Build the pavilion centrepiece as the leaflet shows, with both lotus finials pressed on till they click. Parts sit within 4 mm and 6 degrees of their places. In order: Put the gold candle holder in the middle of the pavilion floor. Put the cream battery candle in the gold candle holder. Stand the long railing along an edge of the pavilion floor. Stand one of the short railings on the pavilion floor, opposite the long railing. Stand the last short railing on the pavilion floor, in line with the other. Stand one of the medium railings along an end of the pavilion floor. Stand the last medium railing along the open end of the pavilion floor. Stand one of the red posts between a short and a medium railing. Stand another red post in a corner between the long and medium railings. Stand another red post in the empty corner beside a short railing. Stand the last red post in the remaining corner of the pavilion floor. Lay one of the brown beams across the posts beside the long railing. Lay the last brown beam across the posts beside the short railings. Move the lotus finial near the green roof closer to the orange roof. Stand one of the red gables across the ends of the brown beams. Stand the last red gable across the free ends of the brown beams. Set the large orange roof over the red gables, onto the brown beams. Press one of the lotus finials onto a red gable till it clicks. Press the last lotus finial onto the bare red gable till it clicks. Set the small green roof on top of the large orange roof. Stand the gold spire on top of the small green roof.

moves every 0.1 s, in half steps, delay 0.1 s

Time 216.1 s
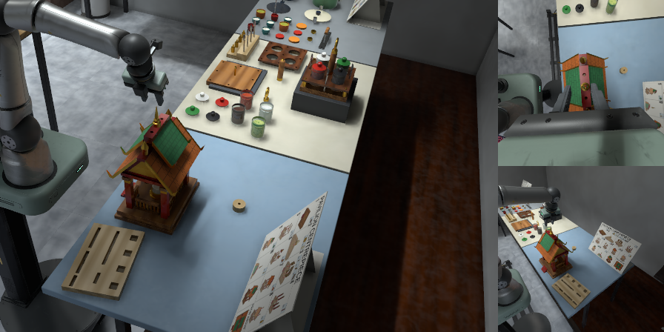C541 R453717560512591539595500470038e358662559

R393470533
R403480534
R405480535
R412484533
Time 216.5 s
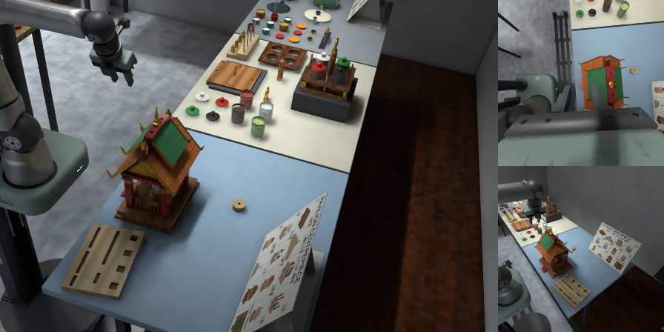C541 R430709567513591540595500470038e334664561

R442506522
R473522511
R492520504
hold
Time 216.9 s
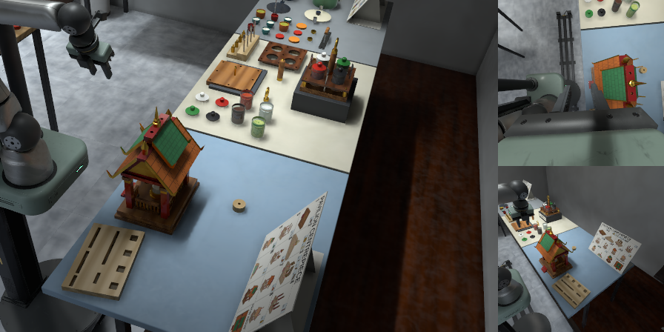C541 R417709572513591540595500470038e321668563

hold
hold
hold
hold
